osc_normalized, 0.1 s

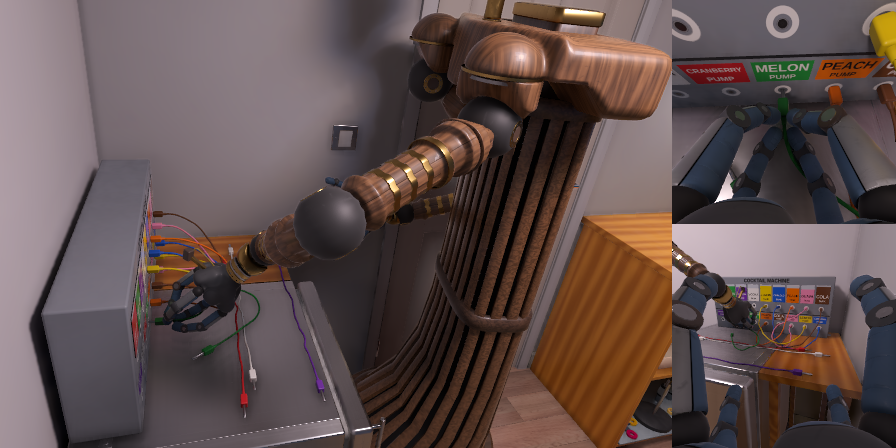R 318 -180 155, 88 45 17, 44 -59 -68, 195, tips 0 -110 179, 109 0 179, 0 109 179, -109 0 179. L 724 236 59, 74 11 -66, 57 -62 54, 16, tips 0 18 180, 20 0 180, 0 -17 179, -17 0 179. Base. Camera 485 1170 810, -11 -88 -45, -99 7 10

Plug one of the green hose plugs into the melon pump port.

[0.000, 0.000, 0.000, 0.000, 0.000, 0.000, -1.00, 0.000, 0.000, 0.000, 0.000, 0.000, 0.000, 0.000, 0.000, 0.000, 0.000, 0.000, 0.000, -0.005, 0.000, -0.006, 0.002, -0.009, 0.006, 0.91, 0.000, -0.016, -0.001, -0.014, 0.001, -0.002, 0.000, 0.016, -0.004, 0.016, 0.000, -0.005, 0.000, 0.000, 0.000]
